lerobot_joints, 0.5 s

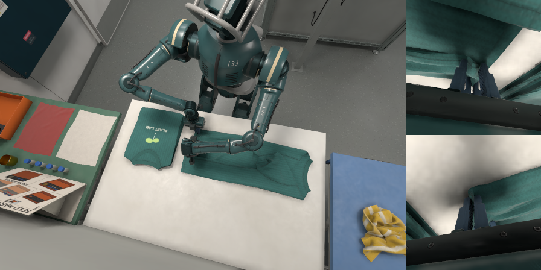R joints 86 25 -124 124 -128 57 -78, 309 -49 817, 15 17 -97, -21 97 14, 5. L joints 70 8 -96 73 101 -82 -106, 372 -26 824, -46 -10 -88, 20 -98 0, 22. Torso joints 417. Base. Camera 657 221 1886, -30 -20 -93, -43 90 -6
{"right_j1.pos": 86.0, "right_j2.pos": 24.9, "right_j3.pos": -124.1, "right_j4.pos": 124.3, "right_j5.pos": -128.3, "right_j6.pos": 56.8, "right_j7.pos": -78.3, "right_grip.pos": 5, "left_j1.pos": 70.3, "left_j2.pos": 8.4, "left_j3.pos": -96.3, "left_j4.pos": 73.0, "left_j5.pos": 101.4, "left_j6.pos": -82.4, "left_j7.pos": -106.0, "left_grip.pos": 20, "t1.pos": 417.1, "forward.pos": 0.0, "left.pos": 0.0, "turn_left.pos": 0.0}

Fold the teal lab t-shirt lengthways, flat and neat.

{"right_j1.pos": 85.8, "right_j2.pos": 24.8, "right_j3.pos": -124.2, "right_j4.pos": 124.1, "right_j5.pos": -128.4, "right_j6.pos": 56.7, "right_j7.pos": -78.3, "right_grip.pos": 6, "left_j1.pos": 70.3, "left_j2.pos": 8.9, "left_j3.pos": -96.3, "left_j4.pos": 73.6, "left_j5.pos": 101.3, "left_j6.pos": -82.4, "left_j7.pos": -105.9, "left_grip.pos": 8, "t1.pos": 416.9, "forward.pos": 0.0, "left.pos": -0.2, "turn_left.pos": 0.0}
